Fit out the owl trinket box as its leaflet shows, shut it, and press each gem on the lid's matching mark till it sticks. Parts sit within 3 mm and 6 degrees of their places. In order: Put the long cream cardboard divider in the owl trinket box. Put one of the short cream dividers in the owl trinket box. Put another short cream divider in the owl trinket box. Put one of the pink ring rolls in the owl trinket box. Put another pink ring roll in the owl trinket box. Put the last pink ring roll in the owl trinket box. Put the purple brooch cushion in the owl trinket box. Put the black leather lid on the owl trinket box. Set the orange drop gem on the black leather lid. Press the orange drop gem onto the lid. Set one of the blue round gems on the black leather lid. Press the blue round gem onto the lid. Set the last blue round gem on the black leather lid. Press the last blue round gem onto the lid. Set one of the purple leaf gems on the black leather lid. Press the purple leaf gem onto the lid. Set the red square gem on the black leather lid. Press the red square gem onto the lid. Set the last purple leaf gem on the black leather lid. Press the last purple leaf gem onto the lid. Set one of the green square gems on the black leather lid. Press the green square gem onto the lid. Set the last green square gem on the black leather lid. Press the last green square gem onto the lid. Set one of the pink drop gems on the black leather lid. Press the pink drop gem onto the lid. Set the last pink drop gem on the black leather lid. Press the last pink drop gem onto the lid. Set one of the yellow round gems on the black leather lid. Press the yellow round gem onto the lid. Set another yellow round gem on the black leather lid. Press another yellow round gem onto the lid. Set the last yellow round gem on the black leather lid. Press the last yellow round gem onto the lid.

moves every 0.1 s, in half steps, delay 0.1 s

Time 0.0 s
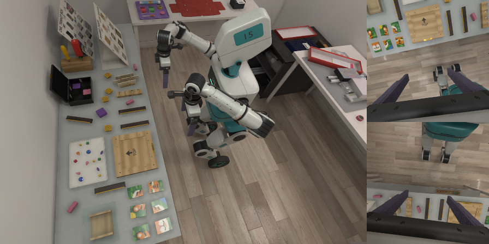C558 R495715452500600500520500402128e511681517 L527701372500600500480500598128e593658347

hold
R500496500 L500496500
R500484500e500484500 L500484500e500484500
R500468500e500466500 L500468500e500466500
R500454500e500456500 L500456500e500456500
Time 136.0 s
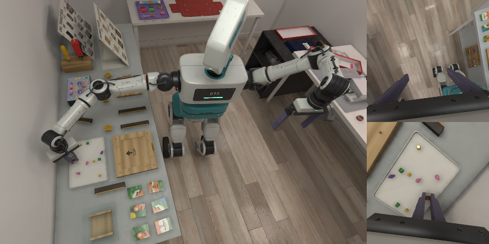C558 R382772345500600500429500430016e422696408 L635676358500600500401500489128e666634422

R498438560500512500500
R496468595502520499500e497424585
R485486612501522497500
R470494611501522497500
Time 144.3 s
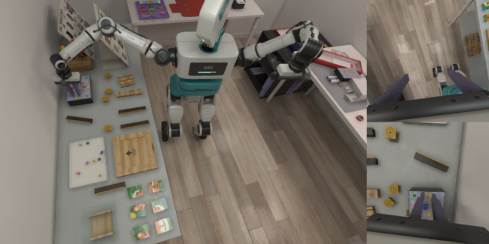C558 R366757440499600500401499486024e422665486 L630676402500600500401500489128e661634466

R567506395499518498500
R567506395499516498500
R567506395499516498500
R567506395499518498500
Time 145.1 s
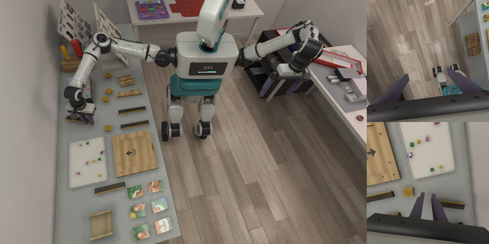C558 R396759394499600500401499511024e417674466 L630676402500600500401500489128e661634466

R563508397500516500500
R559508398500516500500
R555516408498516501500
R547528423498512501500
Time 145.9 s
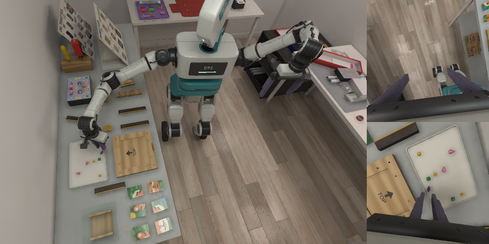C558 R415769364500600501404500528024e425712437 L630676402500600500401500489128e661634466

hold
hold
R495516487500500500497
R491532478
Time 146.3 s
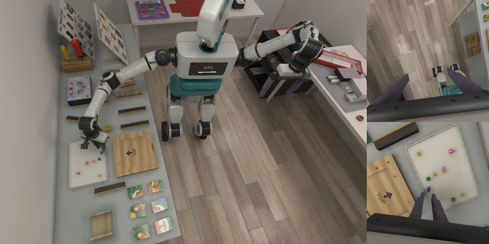C558 R414770363500600500404500528024e425712438 L630676402500600500401500489128e661634466

R491536482
R492528493
R488516502
R480504506
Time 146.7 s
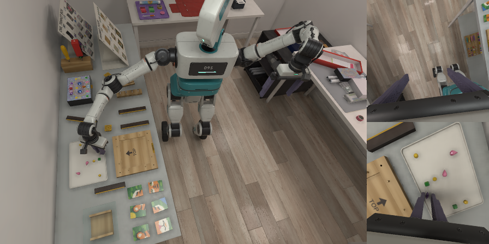C558 R412777361500600500404500528021e427715434 L630676402500600500401500489128e661634466

R479500507
R479500507
R480496506
R485492506
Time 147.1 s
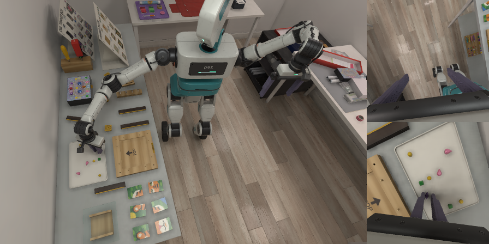C558 R408777362500600500404500528021e427714435 L630676402500600500401500489128e661634466

R495482507
R505474509
R511470512
R515472515
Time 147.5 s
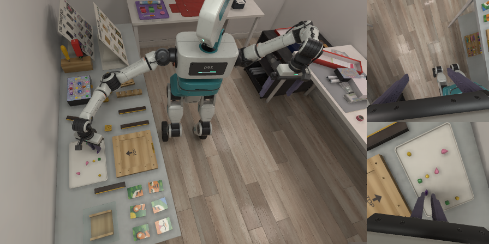C558 R408773364500600500404500528021e425712436 L630676402500600500401500489128e661634466

R510484511
hold
R500500500
hold
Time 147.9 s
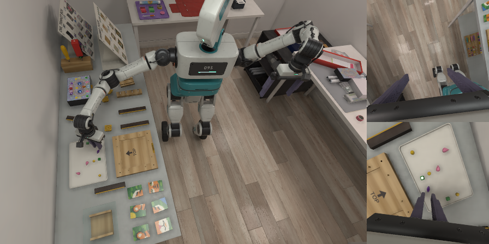C558 R409770365500600500404500528021e424711439 L630676402500600500401500489128e661634466

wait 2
R501500497
hold
R499500498
hold
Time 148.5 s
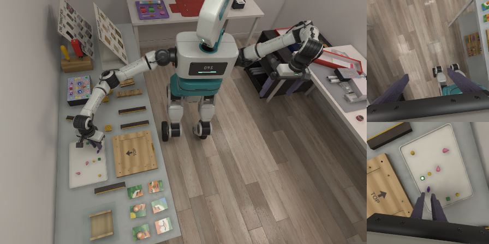C558 R409770365500600500404500528021e424711438 L630676402500600500401500489128e661634466

hold
hold
R497518490500498500503
R494534480500496500500
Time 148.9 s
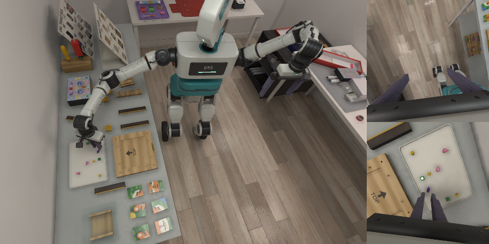C558 R409770365500600500404500528021e424711438 L630676402500600500401500489128e661634466

R496540484500496500500
R498536492
R499522498
hold
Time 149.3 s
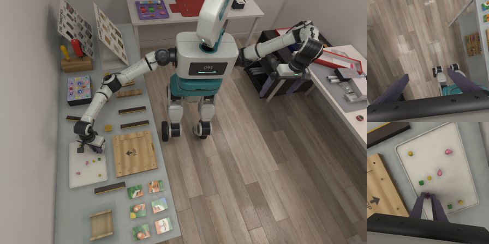C558 R408778362500600500403500526024e427714435 L630676402500600500401500489128e661634466

hold
hold
R500500500
hold
hold
R500500500500500500487
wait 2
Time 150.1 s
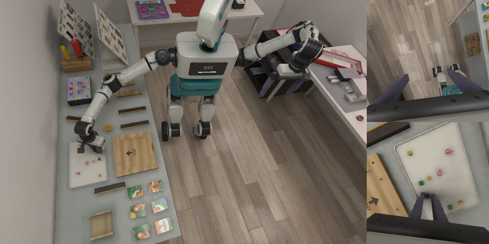C558 R408778362500600500403500526024e427714435 L630676402500600500401500489128e661634466

hold
hold
hold
R500476500
R498450501500498500500
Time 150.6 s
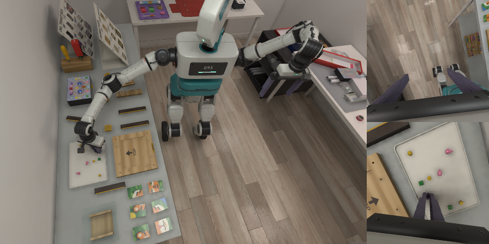C558 R408778362500600500403500526013e427714435 L630676402500600500401500489128e661634466

R491426514500496500500
R483416532500490500500
R461434563500480500500
R445464592502472499500
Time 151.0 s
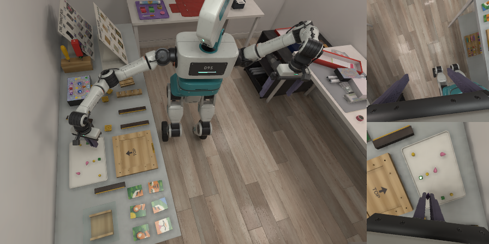C558 R405762367500600499402500520013e424708438 L630676402500600500401500489128e661634466

R438480605502468499500
R440484604502466499500e480358594
R441484603499466498500e499362575
R438488605499466498500
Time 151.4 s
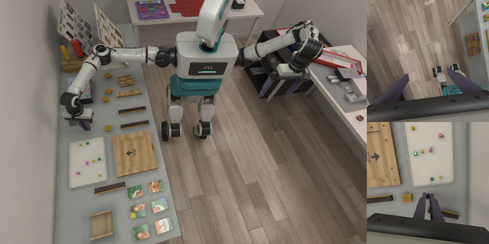C558 R392757389499600500400499495013e416686458 L630676402500600500401500489128e661634466

R437492608499466498500
R438494610502466499500
R438496610502464499500
R440500609502462499500
